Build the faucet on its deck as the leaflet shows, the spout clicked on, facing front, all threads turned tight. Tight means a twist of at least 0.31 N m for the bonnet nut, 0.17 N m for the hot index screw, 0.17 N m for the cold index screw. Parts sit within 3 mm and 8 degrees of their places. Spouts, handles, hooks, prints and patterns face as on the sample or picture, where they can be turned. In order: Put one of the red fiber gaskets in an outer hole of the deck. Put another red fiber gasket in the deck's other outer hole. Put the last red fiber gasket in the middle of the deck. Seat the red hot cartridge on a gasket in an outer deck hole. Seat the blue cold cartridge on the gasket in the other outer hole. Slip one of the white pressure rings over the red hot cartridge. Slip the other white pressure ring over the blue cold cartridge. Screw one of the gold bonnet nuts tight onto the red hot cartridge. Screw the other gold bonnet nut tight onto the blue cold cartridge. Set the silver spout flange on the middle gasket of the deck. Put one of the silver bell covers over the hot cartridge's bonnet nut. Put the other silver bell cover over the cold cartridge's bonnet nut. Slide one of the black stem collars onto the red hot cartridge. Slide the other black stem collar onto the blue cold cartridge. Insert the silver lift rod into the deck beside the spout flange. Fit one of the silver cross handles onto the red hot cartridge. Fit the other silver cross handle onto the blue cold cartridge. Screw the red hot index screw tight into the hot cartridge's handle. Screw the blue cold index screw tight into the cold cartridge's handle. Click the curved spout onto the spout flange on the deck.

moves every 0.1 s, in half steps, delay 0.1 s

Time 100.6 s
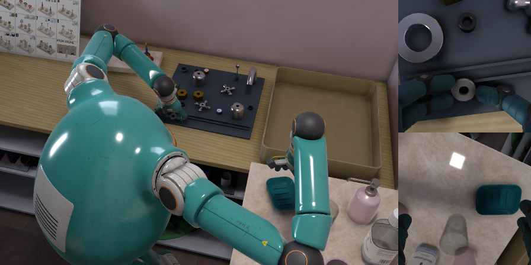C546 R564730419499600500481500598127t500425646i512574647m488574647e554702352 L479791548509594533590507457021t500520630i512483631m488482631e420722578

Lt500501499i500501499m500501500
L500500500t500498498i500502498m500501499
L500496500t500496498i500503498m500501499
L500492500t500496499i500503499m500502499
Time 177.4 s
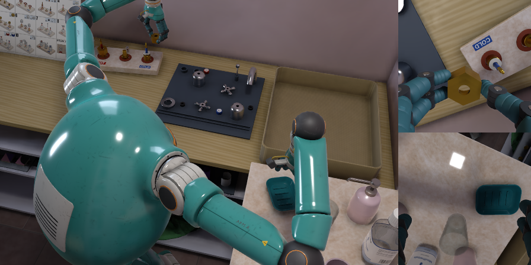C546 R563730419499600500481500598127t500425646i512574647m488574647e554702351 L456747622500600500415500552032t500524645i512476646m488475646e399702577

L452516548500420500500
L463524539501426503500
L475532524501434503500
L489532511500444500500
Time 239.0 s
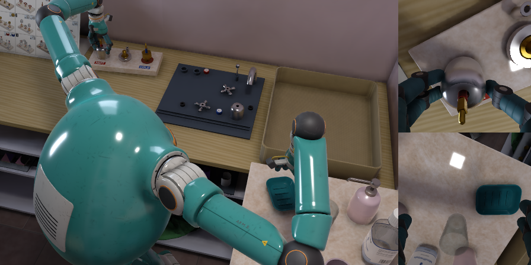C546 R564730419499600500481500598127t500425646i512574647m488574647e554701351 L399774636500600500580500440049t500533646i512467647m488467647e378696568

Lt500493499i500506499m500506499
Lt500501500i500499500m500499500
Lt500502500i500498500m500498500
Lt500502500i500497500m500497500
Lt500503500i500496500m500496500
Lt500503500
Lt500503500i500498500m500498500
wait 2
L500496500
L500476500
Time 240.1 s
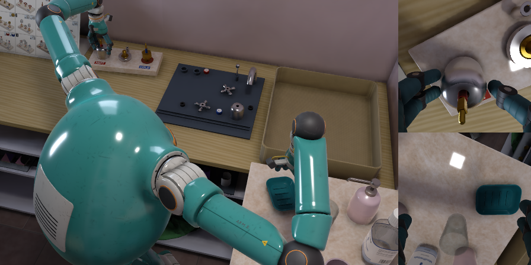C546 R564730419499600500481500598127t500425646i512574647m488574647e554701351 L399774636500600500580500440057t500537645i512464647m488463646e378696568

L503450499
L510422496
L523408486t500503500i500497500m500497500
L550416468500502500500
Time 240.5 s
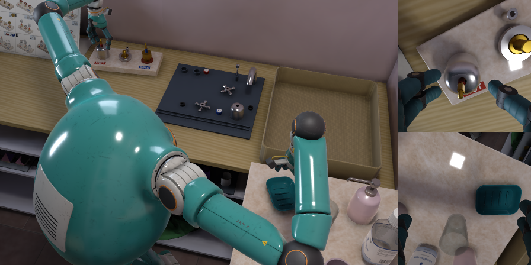C546 R563730419499600500481500598127t500425646i512574647m488574647e554701351 L400764636500600500580500440057t500537645i512464647m488463646e378692566

L577434454500504500500t500503500
L593456443500506500500
L600474440500506500500
L604488437498506499500
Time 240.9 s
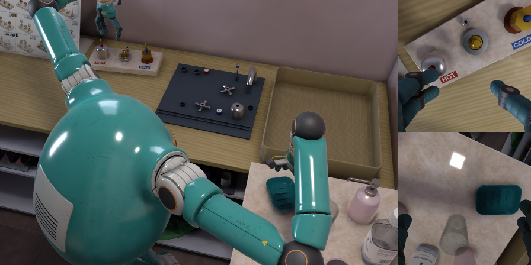C546 R564730419499600500481500598127t500425646i512574647m488574647e554701351 L417749625500600501578501437062t500540645i512461647m488461646e377683563

L606496436498508499500
L606498436498508499500
L606500437498508499500
L604500437500508500500
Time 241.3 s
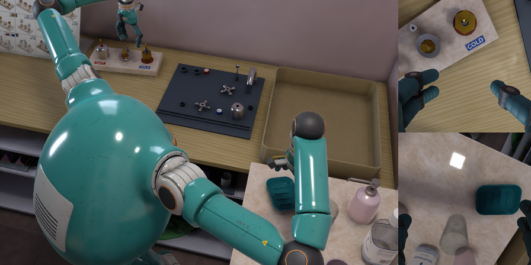C546 R564730419499600500481500598127t500425646i512574647m488574647e554701351 L440748611500600500574500433063t500540645i512461647m488461646e381692568

L604500437501508498500
L606498437501510498500
L606498437500510500500e580548533
L606500436498510499500e590540528
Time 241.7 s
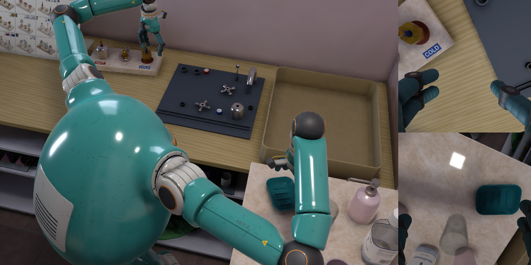C546 R563730419499600500481500598127t500425646i512574647m488574647e554701351 L463748597500600501570500428063t500540645i512461647m488461646e396703576

L606500436498508499500e595532522
L605500435500508500500e595516515
L604498437500510500500e598498508
L604500437500510500500e601496502
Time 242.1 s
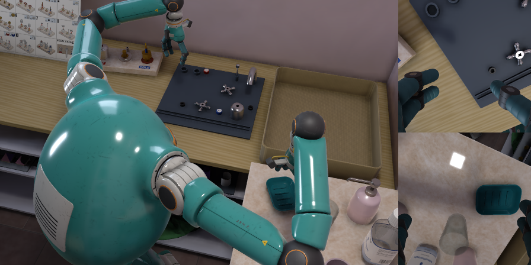C546 R564730419499600500481500598127t500425646i512574647m488574647e554701351 L486748583500600500565500424063t500540645i512461647m488461646e417707579

L604500437500510500500e604490495
L605502435500510500500e605490487
L606498437501508498500e604494478
L604508437501508498500e605504472
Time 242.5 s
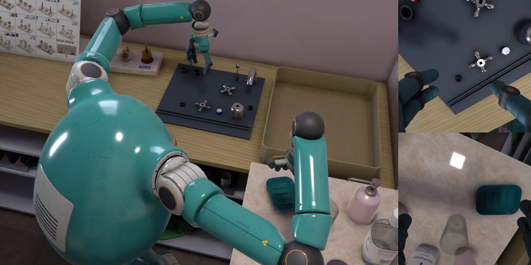C546 R564730419499600500481500598127t500425646i512574647m488574647e554701351 L509748570500600500559500419063t500540645i512461647m488461646e440705576

L602516436498508499500
L599532439498508499500
L592548445501508498500
L569570459501506498500
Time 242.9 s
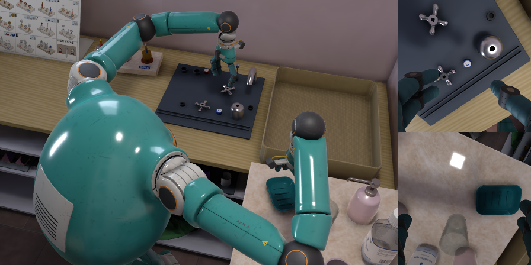C546 R564730419499600500481500598127t500425646i512574647m488574647e554701351 L531753556500600500554500416063t500540645i512461647m488461646e462709567

L546578473501506498500
L522570488501506498500
L509554495501506498500
L501528498
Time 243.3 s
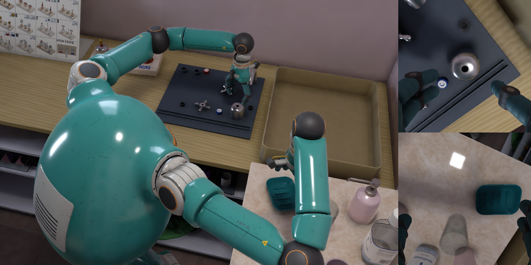C546 R564730419499600500481500598127t500425646i512574647m488574647e554701351 L540769551500600500550500414063t500540645i512461647m488461646e467716563

L500510500
hold
hold
L500514500
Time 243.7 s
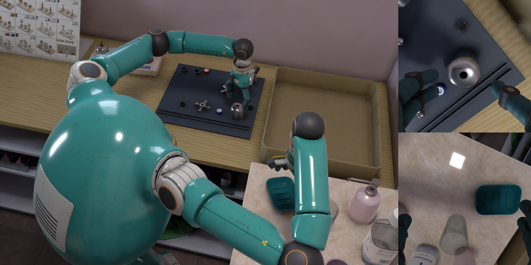C546 R564730419499600500481500598127t500425646i512574647m488574647e554701351 L540771551500600500549500413063t500540645i512461647m488461646e467716563

L502528501
L502538501499500502500
L502538501
L500536500
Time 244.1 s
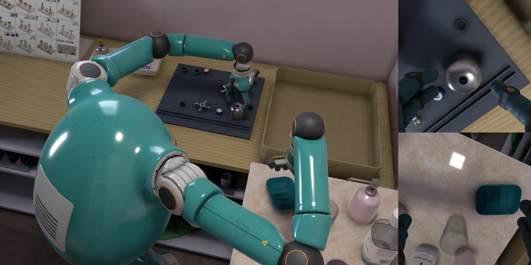C546 R564730419499600500481500598127t500425646i512574647m488574647e554701351 L540777551500600500549500413063t500540645i512461647m488461646e467720562

L499528502
L500516500
hold
hold
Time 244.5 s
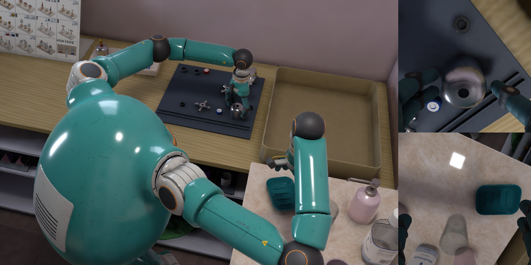C546 R564730419499600500481500598127t500425646i512574647m488574647e554701351 L540782551500600500550500413063t500540645i512461647m488461646e467722562

hold
Lt500495500i500505500m500505500
hold
Lt500495500i500505500m500505500
Lt500495500i500505500m500505500
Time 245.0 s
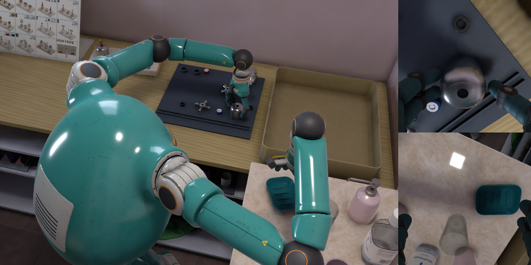C546 R564730419499600500481500598127t500425646i512574647m488574647e554701351 L540782551500600500550500413052t500535646i512466647m488466647e467722562

Lt500495500i500505500m500505500
Lt500495500i500505500m500505500
Lt500497500i500502500m500502500
Lt500491498i500507499m500506499
Lt500485496i500511497m500511497
Lt500483495i500513497m500513497
Lt500482495i500514497m500514497
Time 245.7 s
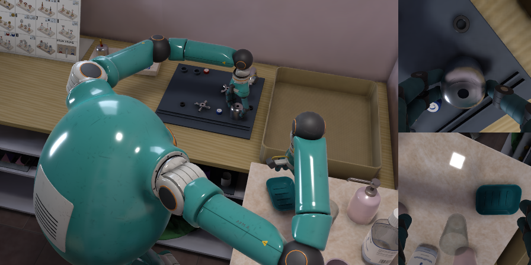C546 R564730419499600500481500598127t500425646i512574647m488574647e554701351 L540782551500600500550500413047t500532645i512468646m488468646e467722562

hold
hold
L499476502
L497450503
L493424508
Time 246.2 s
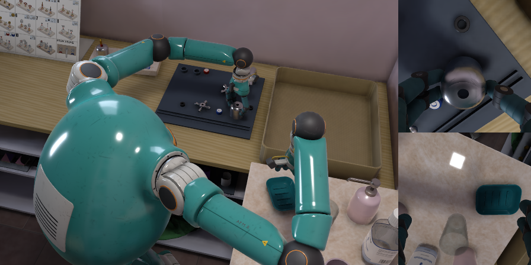C546 R564730419499600500481500598127t500425646i512574647m488574647e554701351 L540777552500600500549500413047t500532645i512468647m488468646e467719563

L483408515500502500500
L467402528498504499500
L451406540500504500500
L437420554500506500500
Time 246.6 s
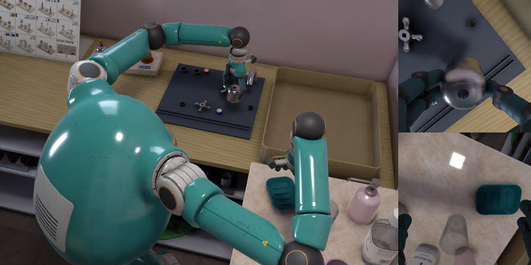C546 R564730419499600500481500598127t500425646i512574647m488574647e554701351 L533757557500600500548500412047t500532645i512468647m488468646e461709568

L427434561
L420450569499504502500
L415462571499506502500
L411474574500506500500
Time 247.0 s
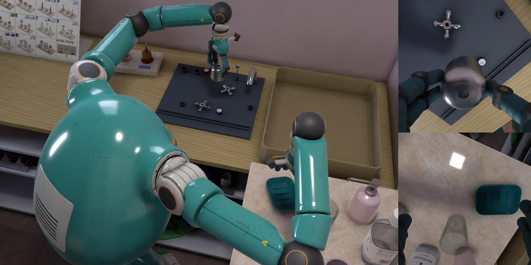C546 R564730419499600500481500598127t500425646i512574647m488574647e554702351 L516745571500600500544500410047t500532645i512468647m488468646e444703575

L411482576500506500500
L411490576499506502500
L411494576499506502500
L411498576500506500500
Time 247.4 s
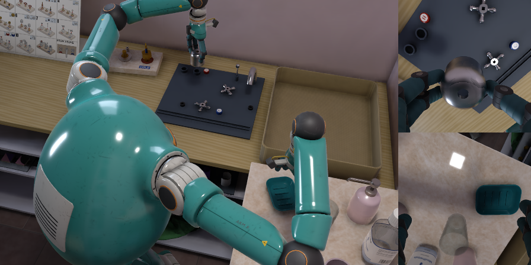C546 R564730419499600500481500598127t500425646i512574647m488574647e554702351 L496743588500600499540500408047t500532645i512468647m488468646e425701579

L411500576500506500500
L411500576
L410500578502504501500
L410500578502506501500
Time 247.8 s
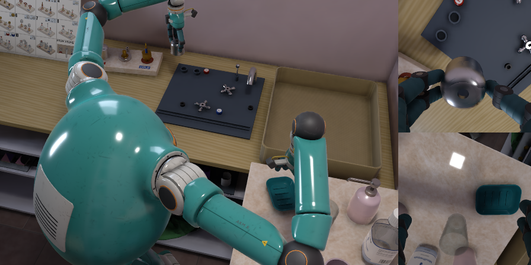C546 R564730419499600500481500598127t500425646i512574647m488574647e554702351 L477743605500600500536500407047t500532645i512468647m488468646e409699578

L411500576500506500500
L411500576500506500500
L411502574
L419512566500504500500
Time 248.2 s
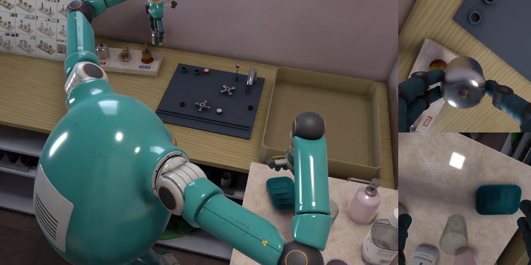C546 R564730419499600500481500598127t500425646i512574647m488574647e554701351 L457743621500600500533500406047t500532645i512468646m488468646e399697576

L432522556500504500500
L457532536502504501500
L480536518502504501500
L493524506
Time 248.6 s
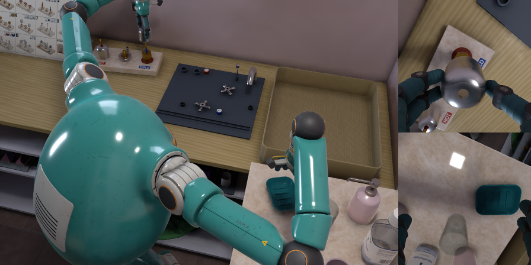C546 R563730419499600500481500598127t500425646i512574647m488574647e554701351 L447749630500600500530500405047t500532645i512468646m488468646e396698576

hold
hold
L503514499
L503530497
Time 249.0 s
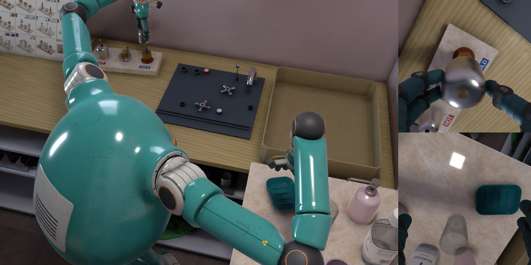C546 R564730419499600500481500598127t500425646i512574647m488574647e554701351 L446751630500600500529500404047t500532645i512468646m488468646e396699576

L502538496
L500538500
L500538500
L500538500
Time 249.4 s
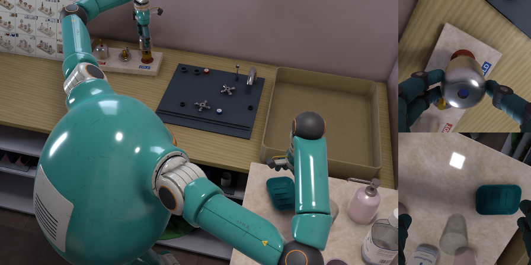C546 R564730419499600500481500598127t500425646i512574647m488574647e554701351 L447760629500600500529500404047t500532645i512468646m488468646e395701576

L500534500
L500528500
L501516498
hold
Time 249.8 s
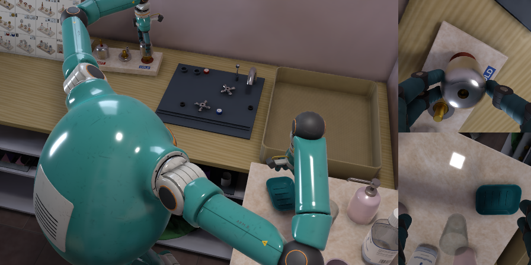C546 R564730419499600500481500598127t500425646i512574647m488574647e554701351 L447766629500600500529500404047t500532645i512468647m488468646e395703576

hold
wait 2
L499500502
hold
L499504502
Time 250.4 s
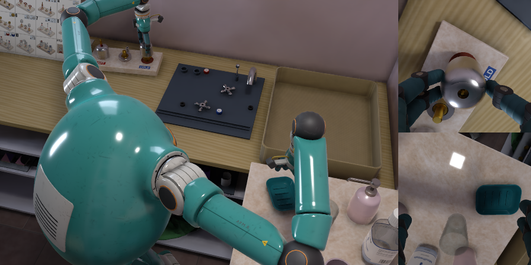C546 R564730419499600500481500598127t500425646i512574647m488574647e554701351 L447766630500600500529500404047t500532645i512468647m488468646e395703576

L500506500
L500510500
L500510500
L500510500
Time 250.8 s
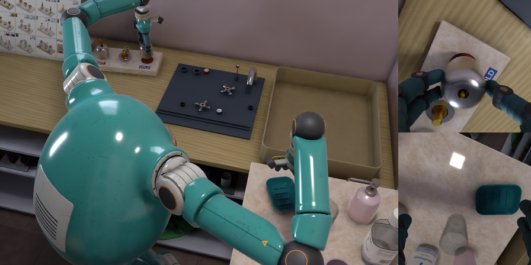C546 R564730419499600500481500598127t500425646i512574647m488574647e554701351 L447768630500600500529500404047t500532645i512468647m488468646e395704576

L500508500
L500508500
L500508500
L500510500
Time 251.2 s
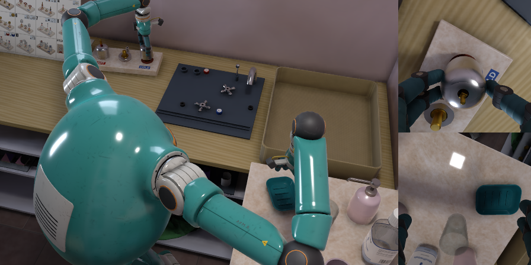C546 R564730419499600500481500598127t500425646i512574647m488574647e554701351 L447770630500600500529500404047t500532645i512468647m488468646e396705576

L500510500
L500510500
L500508500
L500510500
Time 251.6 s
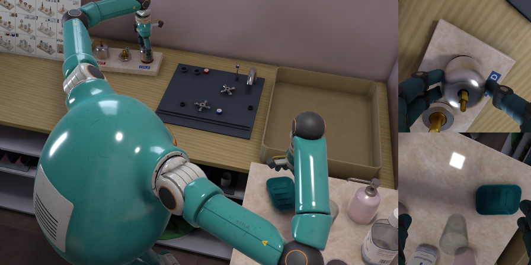C546 R564730419499600500481500598127t500425646i512574647m488574647e554701351 L447773630500600500529500404047t500532645i512468647m488468646e396706576

L501510498
L501510498
L500508500
L500508500e504496502
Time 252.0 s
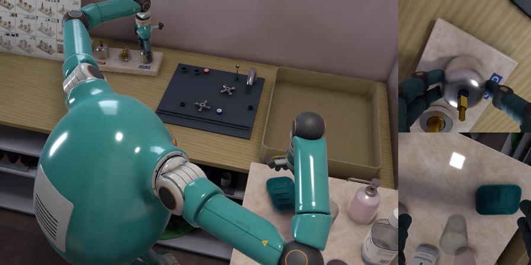C546 R564730419499600500481500598127t500425646i512574647m488574647e554701351 L447775630500600500529500404047t500532645i512468646m488468646e396707576

L500508500
L500498500
hold
hold
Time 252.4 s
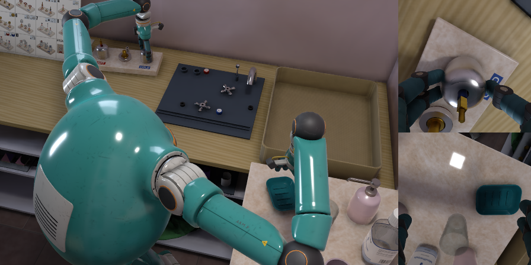C546 R564730419499600500481500598127t500425646i512574647m488574647e554701351 L447775630500600500529500404047t500532645i512468646m488468646e396706576

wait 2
L500500500
Lt500490498i500508499m500508499
Lt500498500i500501500m500501500
Lt500501500i500499500m500499500
Lt500502500i500498500m500498500
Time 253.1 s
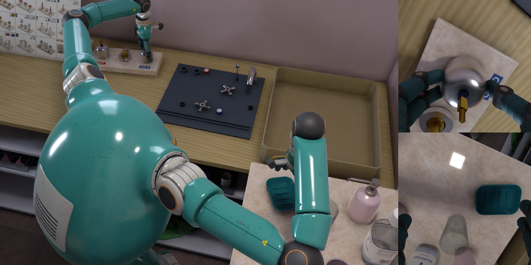C546 R564730419499600500481500598127t500425646i512574647m488574647e554701351 L447775630500600500529500404049t500533646i512468647m488468647e396706576

Lt500503500i500497500m500497500
Lt500503500i500496500m500496500
Li500497500m500497500
Lt500502500
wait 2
L500478500t500501500
L501450498
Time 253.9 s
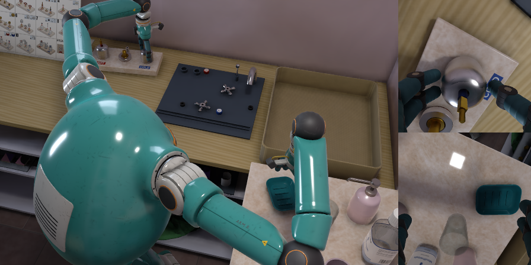C546 R564730419499600500481500598127t500425646i512574647m488574647e554701351 L447775630500600500529500404057t500538646i512463647m488463646e396705576

L505422493
L512410481t500496500i500504500m500504500
L530416454t500488500i500512500m500512500
L545432428500498500500t500488500i500512500
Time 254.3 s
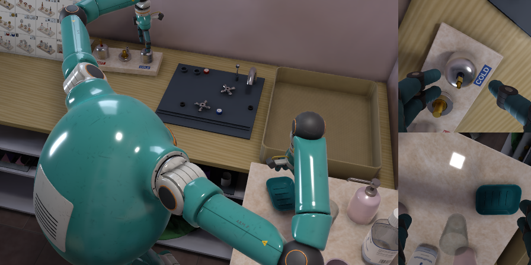C546 R563730419499600500481500598127t500425646i512574647m488574647e554701351 L448760628500600500529500404057t500538646i512464647m488464646e395700575

L554454410500496500500t500492500i500507500m500507500
L560472401498496499500t500495499i500504499m500504499
L563490398497496501500t500497500i500503500m500503500
L565500399497496501500t500496499i500504499
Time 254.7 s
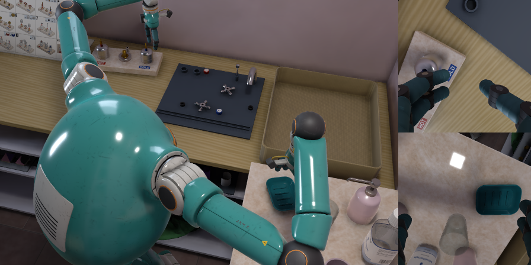C546 R563730419499600500481500598127t500425646i512574647m488574647e554701351 L461749606500600500532500405034t500526645i512475646m488474646e395696575

L563508398500496500500t500490497i500508498m500507498
L562518400500496500500t500498500i500501500m500501500
L562532402498494499500t500494499i500505499m500505499
L558546407498494499500t500505502i500498501m500499501
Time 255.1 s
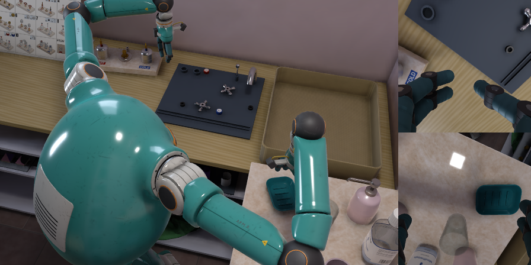C546 R563730419499600500481500598127t500425646i512574647m488574647e554701351 L475752585500600501535501406023t500520644i512480646m488479646e403701578

L550564419498496499500t500504501i500498501m500499501
L543580433498496499500
L530590452498496499500
L518590471500496500500
